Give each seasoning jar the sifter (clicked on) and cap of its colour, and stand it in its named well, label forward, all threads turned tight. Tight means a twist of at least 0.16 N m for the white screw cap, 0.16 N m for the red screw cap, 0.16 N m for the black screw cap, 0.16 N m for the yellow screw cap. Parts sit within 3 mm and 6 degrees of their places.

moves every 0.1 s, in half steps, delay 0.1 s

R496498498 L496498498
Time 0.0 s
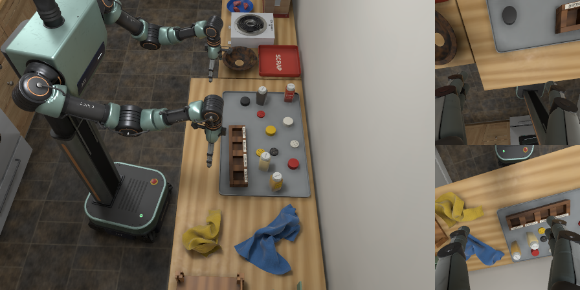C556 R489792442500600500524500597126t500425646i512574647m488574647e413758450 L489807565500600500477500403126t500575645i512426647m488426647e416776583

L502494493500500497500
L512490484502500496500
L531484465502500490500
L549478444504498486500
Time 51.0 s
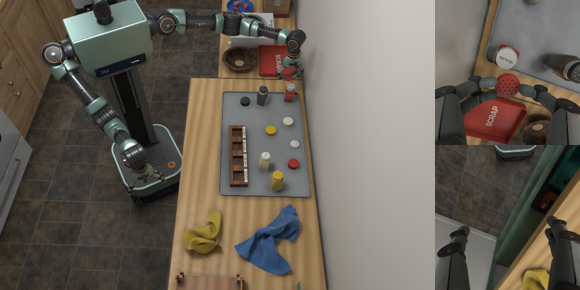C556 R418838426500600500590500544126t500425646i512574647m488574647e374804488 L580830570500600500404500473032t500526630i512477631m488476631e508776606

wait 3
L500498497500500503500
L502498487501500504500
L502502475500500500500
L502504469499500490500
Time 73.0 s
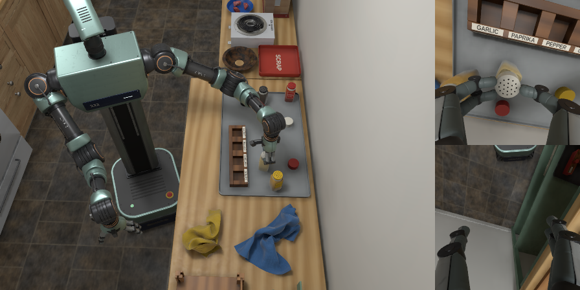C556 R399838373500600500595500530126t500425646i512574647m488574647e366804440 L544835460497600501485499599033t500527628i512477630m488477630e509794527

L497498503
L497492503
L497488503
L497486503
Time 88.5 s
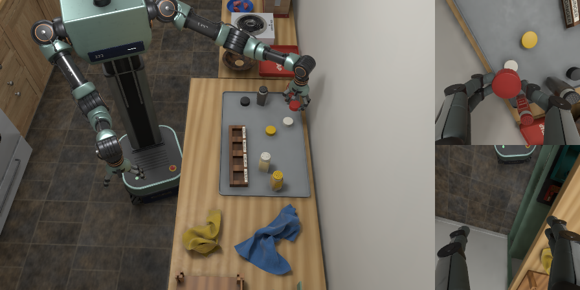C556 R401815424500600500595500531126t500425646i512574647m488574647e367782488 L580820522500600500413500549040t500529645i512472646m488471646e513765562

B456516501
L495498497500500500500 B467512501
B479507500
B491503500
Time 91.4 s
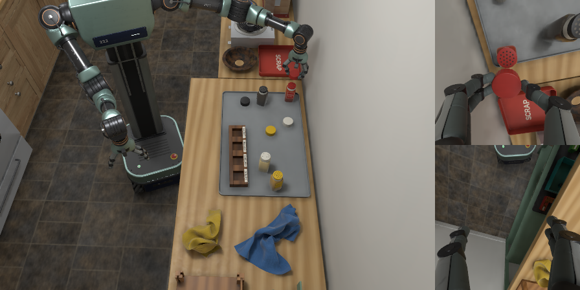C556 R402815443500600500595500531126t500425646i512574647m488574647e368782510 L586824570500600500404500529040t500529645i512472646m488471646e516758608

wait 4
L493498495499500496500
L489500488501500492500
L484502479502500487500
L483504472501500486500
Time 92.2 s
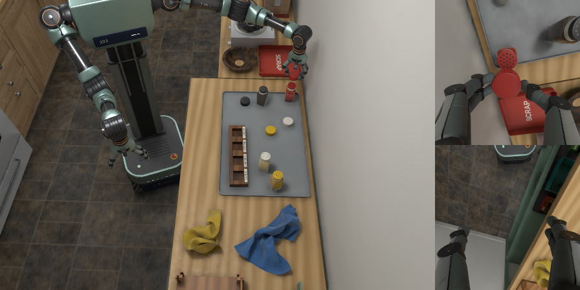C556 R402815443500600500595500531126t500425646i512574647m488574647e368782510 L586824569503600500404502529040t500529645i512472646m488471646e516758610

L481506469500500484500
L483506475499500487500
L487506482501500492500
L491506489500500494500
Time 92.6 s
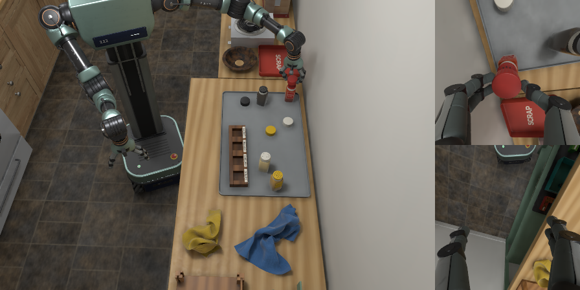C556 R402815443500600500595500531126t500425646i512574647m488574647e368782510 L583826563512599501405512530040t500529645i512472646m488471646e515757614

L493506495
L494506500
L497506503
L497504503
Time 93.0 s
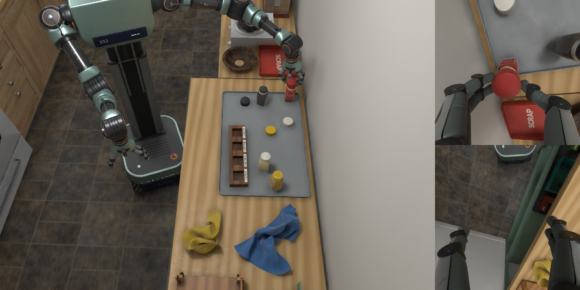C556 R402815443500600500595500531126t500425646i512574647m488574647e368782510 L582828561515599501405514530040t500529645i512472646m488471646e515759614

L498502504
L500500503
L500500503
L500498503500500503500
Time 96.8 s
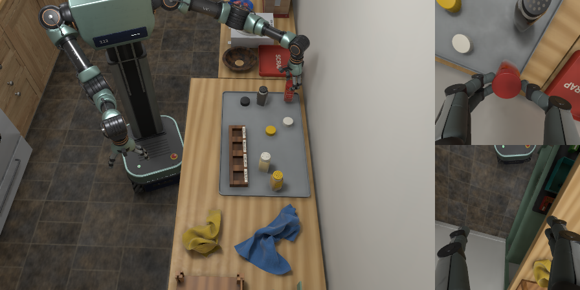C556 R402815443500600500595500531126t500425646i512574647m488574647e368782510 L580827557500600500464500593040t500529645i512472646m488471646e514765602

L426478400500454500500
L421484394500448500500
L422488396500442500500
L421488394498438501500
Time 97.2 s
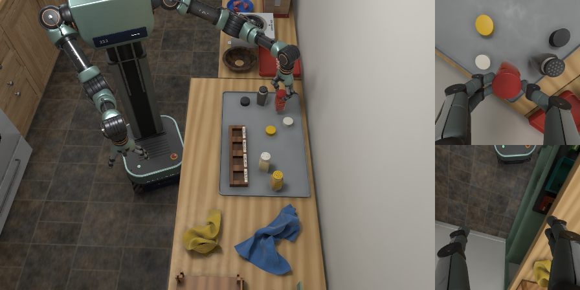C556 R402815443500600500595500531126t500425646i512574647m488574647e368782510 L566823536501600500435500576040t500529645i512472646m488471646e512771596

L423490397498438501500
L421490394500436500500
L421492394500434500500
L421492394500434500500
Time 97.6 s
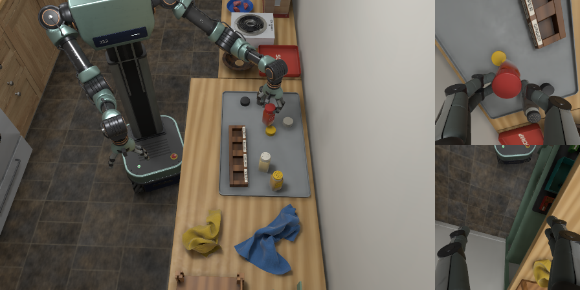C556 R402815443500600500595500531126t500425646i512574647m488574647e368782511 L550822514500600500408500540040t500529645i512472646m488471646e504779579

L422494398500438500500
L422494396500438500500
L422494396499440498500
L423494397499444498500
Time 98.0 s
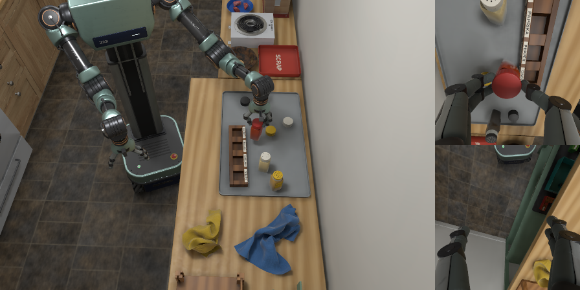C556 R402815443500600500595500531126t500425646i512574647m488574647e368782511 L534822492500600500400500496040t500529645i512472646m488471646e493781560

L427494404499452498500
L432494413500460500500
L445496431500470500500
L458496446499478498500
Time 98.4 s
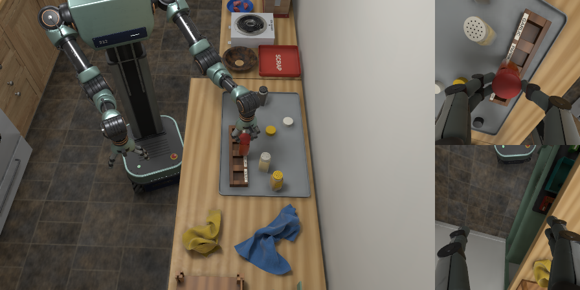C556 R402815443500600500595500531126t500425646i512574647m488574647e368782511 L520821472500600500407500464040t500529645i512472646m488471646e482775543

L471496464497486500500
L481494482498492501500
L489496494
hold
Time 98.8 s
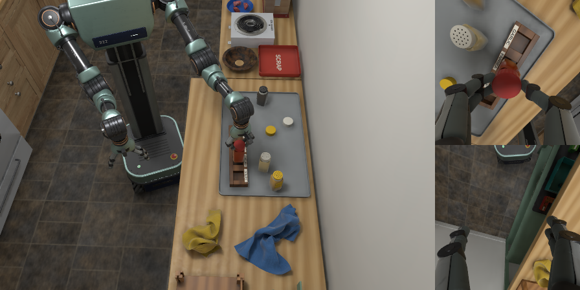C556 R402815443500600500595500531126t500425646i512574647m488574647e368782511 L515821465500600500410500456040t500529645i512472646m488471646e478769536

L498496504499500498500
L498494504
hold
hold
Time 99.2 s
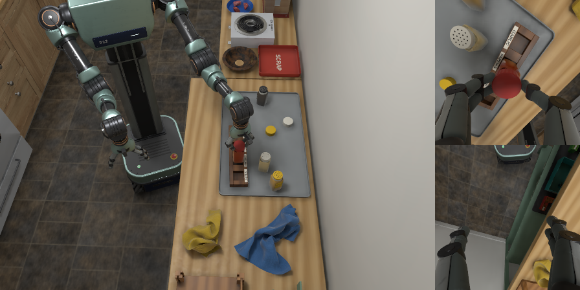C556 R402815443500600500595500531126t500425646i512574647m488574647e368782511 L515821464500600499410500456040t500529645i512472646m488471646e478769536

hold
L498496504
L500496506
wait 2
L495496504
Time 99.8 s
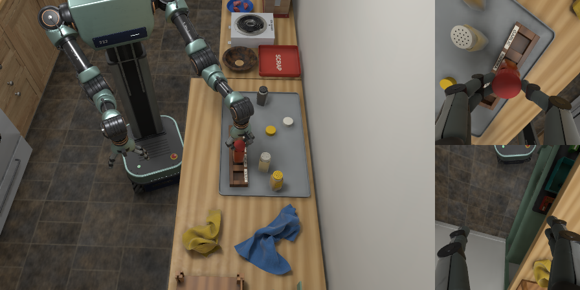C556 R402815443500600500595500531126t500425646i512574647m488574647e368782511 L516821465500600499410500456040t500529645i512472646m488471646e478769536

hold
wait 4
L501502507495500507500
L504508510488500513500
L508510515485500516500
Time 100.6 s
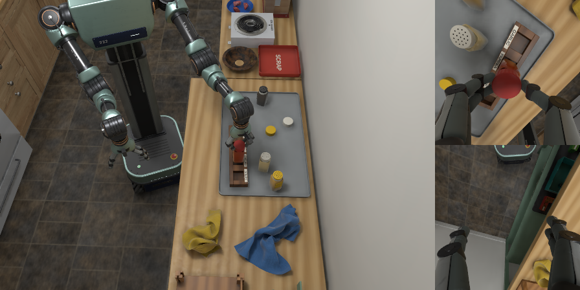C556 R402815443500600500595500531126t500425646i512574647m488574647e368782511 L516822465499600499410498456040t500529645i512472646m488471646e478769536

L508510515485500513500
L504508510491500508500
L500506506495500504500
L498500504
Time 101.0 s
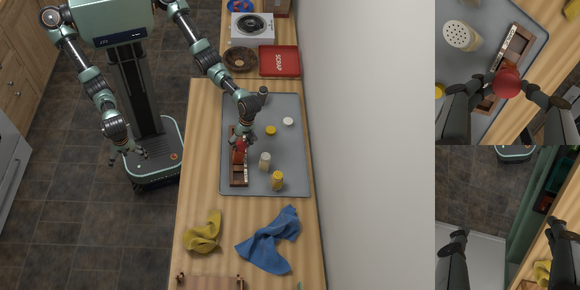C556 R402815443500600500595500531126t500425646i512574647m488574647e368782511 L518825467490599489411486456040t500529645i512472646m488471646e482773542

L502498509
L505496512
L505496512
L501496507503500497500
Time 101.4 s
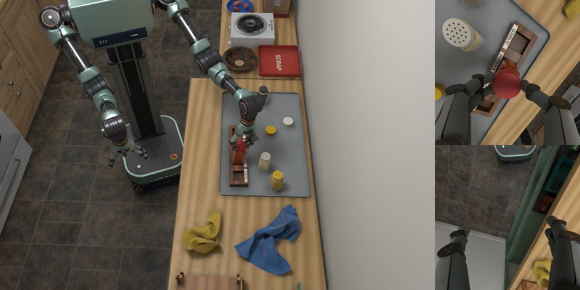C556 R402815443500600500595500531126t500425646i512574647m488574647e368782511 L518825468489599489411485457040t500529645i512472646m488471646e483774543

L496498501506500495500
L486500493509500489500
L481500487512500487500
L480502486514500485500
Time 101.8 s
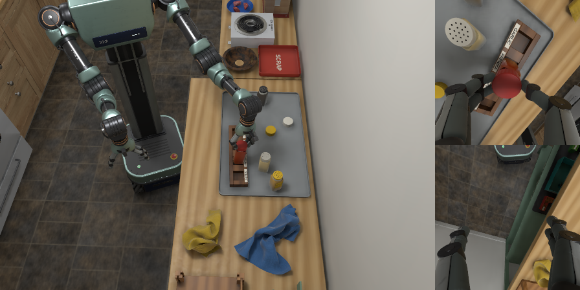C556 R402815443500600500595500531126t500425646i512574647m488574647e368782511 L518826468492599492411489456040t500529645i512472646m488471646e482773541

L481500487512500487500
L488500495
L492496499
hold
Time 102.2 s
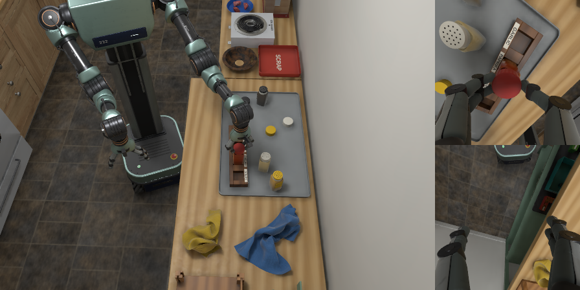C556 R402815442500600500595500531126t500425646i512574647m488574647e368782511 L515827465500600500410500456040t500529645i512472646m488471646e477769536

hold
L497504505t500472490i500523492m500525492
L495510504t500475492i500520494m500522493
L495514504t500477493i500518494m500520494
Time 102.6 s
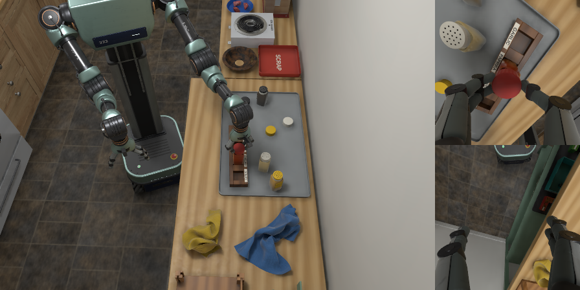C556 R402815443500600500595500531126t500425646i512574647m488574647e368782511 L515827465500600500410500456040t500529645i512472646m488471646e477769536

L497510503t500479494i500517495m500519495
L497506503t500480494i500516495m500518495
L497504503500502500500t500481494i500515495m500517495
L495502504500518500500t500481495i500514496m500516496
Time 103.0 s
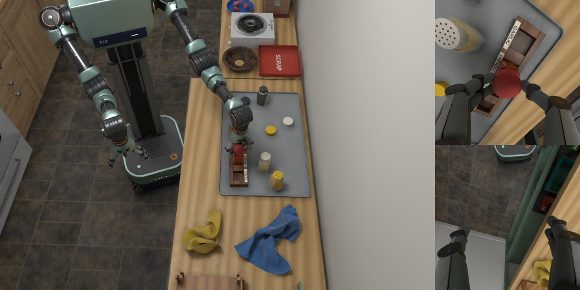C556 R402815443500600500595500531126t500425646i512574647m488574647e368782511 L515831465500600500410500456040t500530645i512472646m488472646e477769535

L495502504500540500500t500482495
L495502504500566500500m500515496
L497502505500584500500i500513497
L495502507500604500500
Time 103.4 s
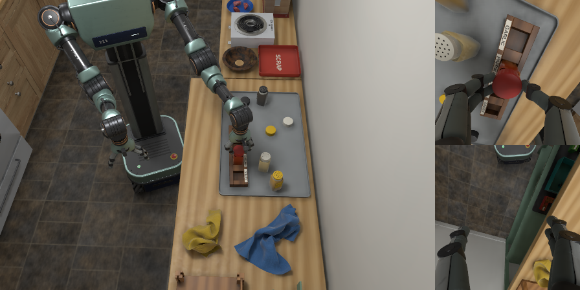C556 R402815443500600500595500531126t500425646i512574647m488574647e368782511 L515831465500600500402500480040t500530645i512472646m488472646e477768535

L495502507500618500500
L497502505500622500500t500483495
L497502505500624500500
L498502507500622500500
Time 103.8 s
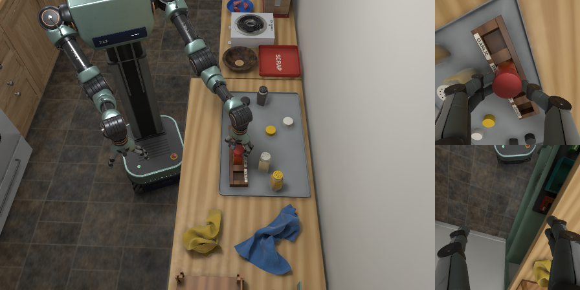C556 R402815443500600500595500531126t500425646i512574647m488574647e368782511 L515831465500600500417500555041t500530645i512472646m488472646e477769536

L498504507500620500500
L498502507500620500500
L498502507500618500500
L500502506500618500500
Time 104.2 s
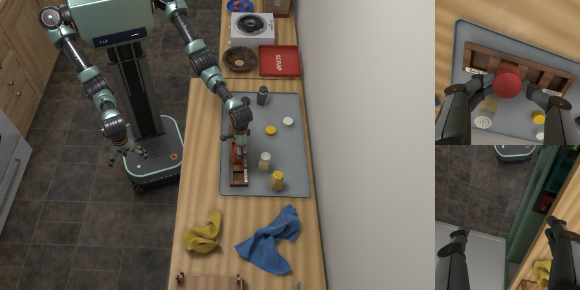C556 R402815443500600500595500531126t500425646i512574647m488574647e368782511 L515831465500600499487501599041t500530645i512472646m488472646e477770536

L500502506502618499500
L498502504502618499500
L498504504500618500500
L498502504500618500500
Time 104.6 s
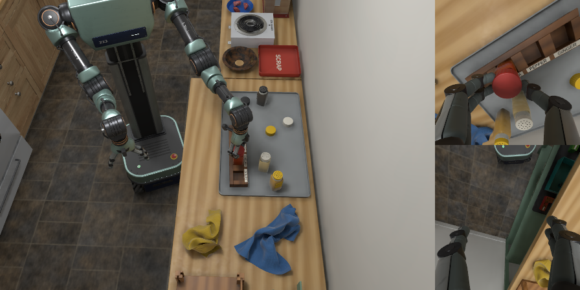C556 R402815443500600500595500531126t500425646i512574647m488574647e368782511 L515831465501600500565500576041t500530645i512472646m488472646e477769536

L498502504500618500500
L498504504500618500500
L498502504500618500500
L498502504500618500500
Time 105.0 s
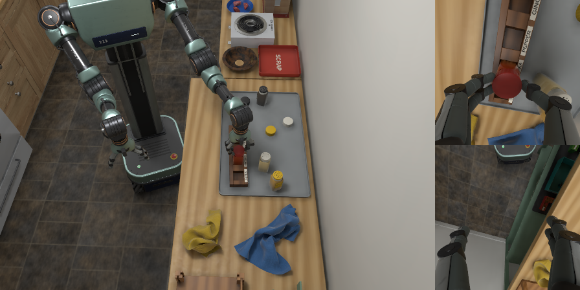C556 R402815443500600500595500531126t500425646i512574647m488574647e368782511 L516831465500600500600500504041t500530645i512472646m488472646e477769536

L497502503500620500500
L497502503500602500500
L497500503502558499500
L498498504
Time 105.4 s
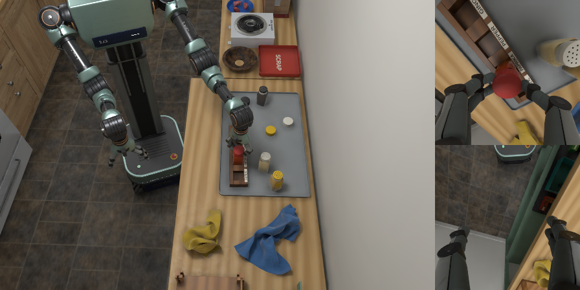C556 R402815443500600500595500531126t500425646i512574647m488574647e368782511 L516831465500600500573500432041t500530645i512472646m488472646e477768535

L498498504500504500500
hold
hold
Lt500489498i500508498m500509498
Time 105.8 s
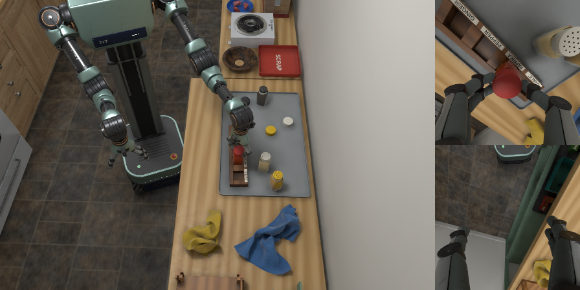C556 R402815443500600500595500531126t500425646i512574647m488574647e368782511 L516831465500600500566500425041t500530645i512472646m488472646e477768535

Lt500498500i500501500m500502500
Lt500501500i500499500m500499500
Lt500502500i500498500m500498500
Lt500504500i500497500m500497500
Lt500504500i500497500m500497500
L495498504i500497500m500497500
hold
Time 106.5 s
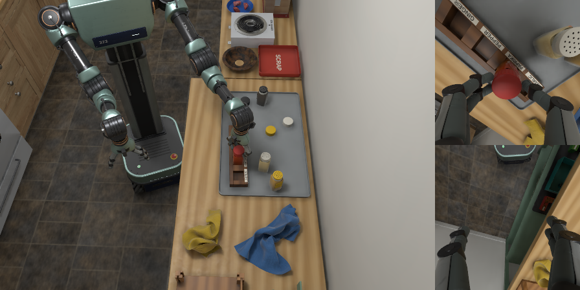C556 R402815443500600500595500531126t500425646i512574647m488574647e368782511 L516832465500600500566500425049t500534646i512469646m488468647e477768535

L495496504500496500500i500498500
L497494503500486500500
L498494501500470500500
L497496503500446500500
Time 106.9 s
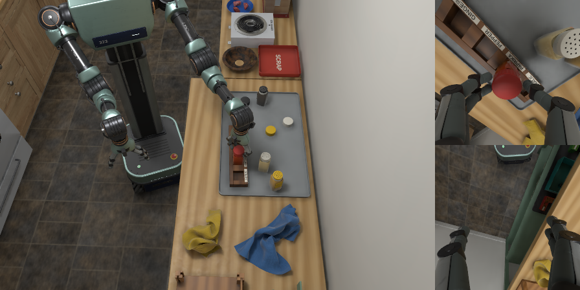C556 R402815443500600500595500531126t500425646i512574647m488574647e368782511 L516832465500600500569500428052t500535646i512466646m488466646e477768535

L497496505500424500500
L497496505500406500500
L497496505500396500500
L497498505502388499500
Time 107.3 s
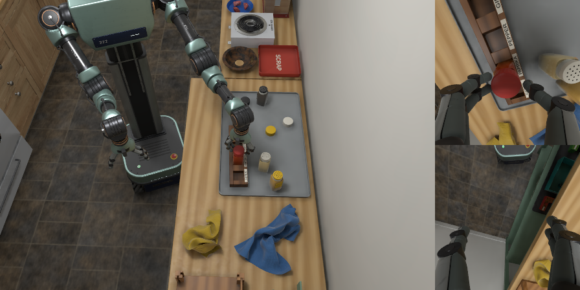C556 R402815443500600500595500531126t500425646i512574647m488574647e368782511 L516831465500600500595500469052t500535646i512466646m488466646e478767535

L495498507502390499500
L495496504499390498500
L494496505499388498500
L495496504500388500500
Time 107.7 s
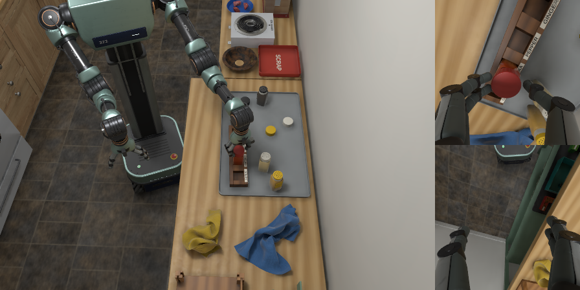C556 R402815443500600500595500531126t500425646i512574647m488574647e368782511 L516831465500600500589500546052t500535646i512466646m488466646e477768535

L495498504500390500500
L495496504500390500500
L495496504500388500500
L495496504500392500500
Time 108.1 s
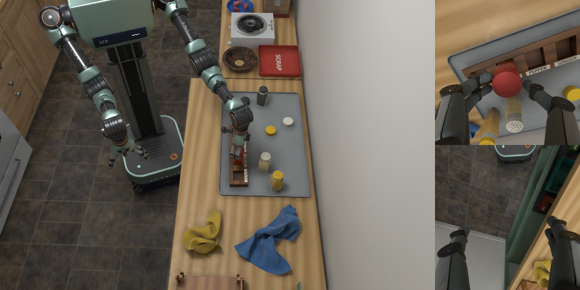C556 R402815443500600500595500531126t500425646i512574647m488574647e368782511 L516831465500600500529500596052t500535646i512466646m488466646e477769535

L495496504500400500500
L495498504500412500500
L495498504500432500500
L495496504500454500500
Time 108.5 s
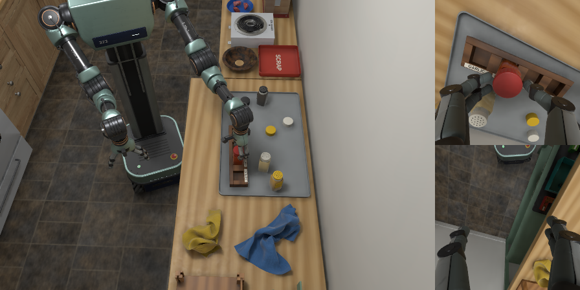C556 R402815443500600500595500531126t500425646i512574647m488574647e368782511 L515831465500600500460500591052t500535646i512466646m488466646e477769535

L497496503500472500500
hold
hold
Lt500497500i500502501m500502500
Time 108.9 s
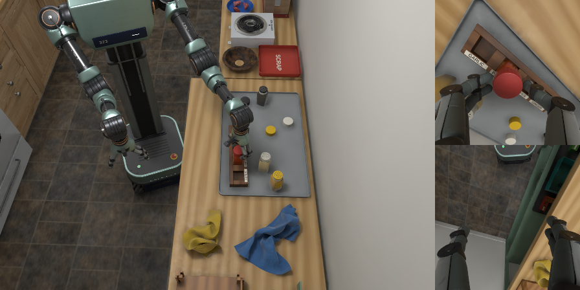C556 R402815443500600500595500531126t500425646i512574647m488574647e368782511 L515832465500600500439500580052t500535646i512466646m488466646e477768535

Lt500495500i500504501m500505500
L497496505t500495500i500505500
Lt500494500i500505500m500505500
Lt500501500i500505500m500505500
Lt500499500i500501500m500501500
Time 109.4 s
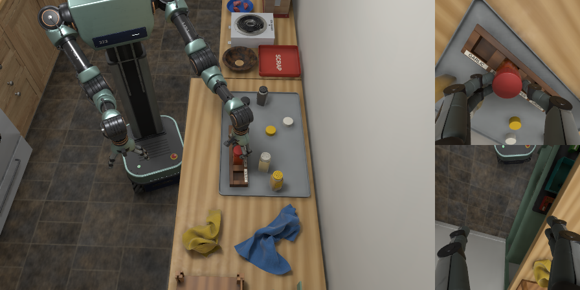C556 R402815443500600500595500531126t500425646i512574647m488574647e368782511 L515831465500600500440500580044t500531646i512470647m488470647e477768535

Lt500492498i500504499m500504499
Lt500484496i500508498m500508498
Lt500480494i500513497m500513497
L495498504499514498500i500513496
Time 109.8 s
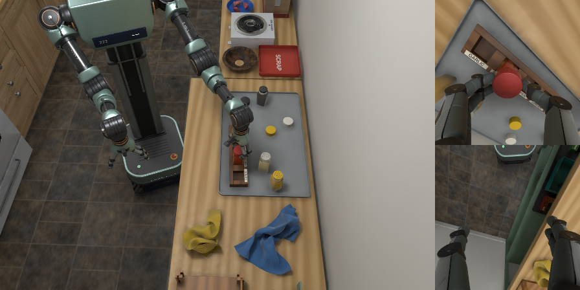C556 R402815443500600500595500531126t500425646i512574647m488574647e368782511 L516831465500600500440500580042t500530646i512471647m488471647e477768535

L495502504499532498500i500515496m500514496
L495504504500556500500
L498502504500574500500t500482495
L498502504500594500500
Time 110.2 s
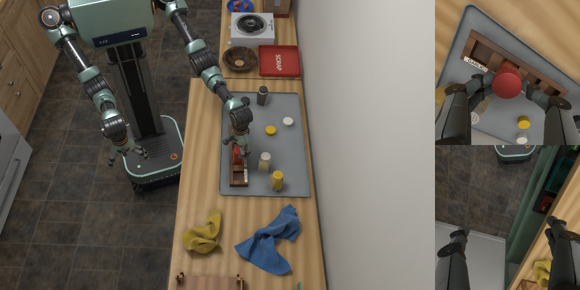C556 R402815443500600500595500531126t500425646i512574647m488574647e368782511 L515832465500600500458500591040t500529645i512472646m488472646e477769536

L498502504500606500500
L498502504500616500500
L498502504500618500500
L498502504500616500500
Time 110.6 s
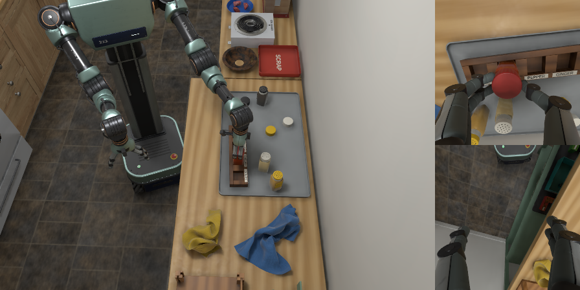C556 R402815443500600500595500531126t500425646i512574647m488574647e368782511 L516832465500600500528500596040t500529645i512472646m488472646e477769535

L498502504500612500500
L498502504500596500500
L498502504500578500500
L498502504500564500500
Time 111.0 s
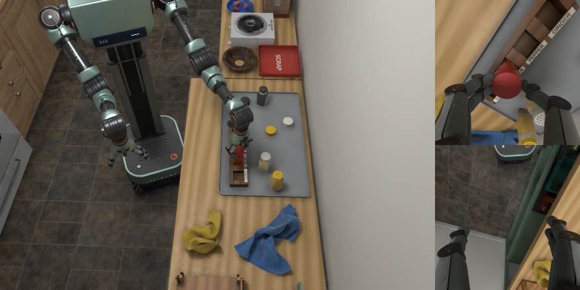C556 R402815443500600500595500531126t500425646i512574647m488574647e368782511 L516832465500600500587500549040t500529645i512472646m488472646e477768535

L498502504500560500500
L498502504500560500500
L498502504500562500500
L498502504500560500500
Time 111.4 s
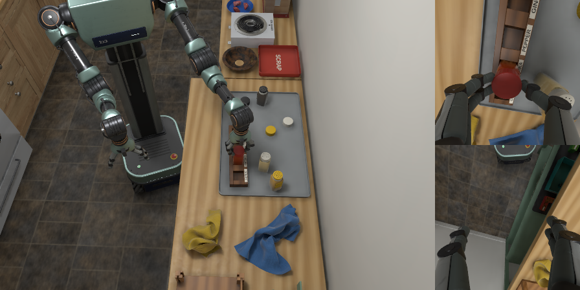C556 R402815443500600500595500531126t500425646i512574647m488574647e368782511 L516832465500600500600500507040t500529645i512472646m488472646e478767535

L498502504500558500500
L498502504499560498500
L498502504499560498500
L498502504500542500500
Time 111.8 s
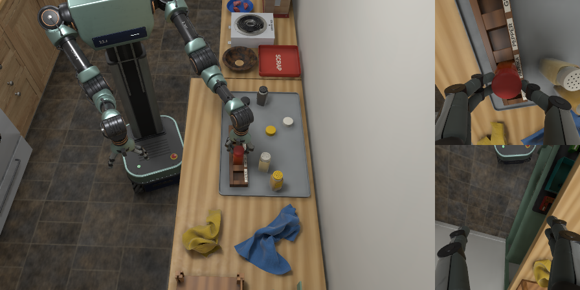C556 R402815443500600500595500531126t500425646i512574647m488574647e368782511 L516832465500600500594500466040t500529645i512471646m488472646e478767535

hold
L498500504502506499500
hold
hold
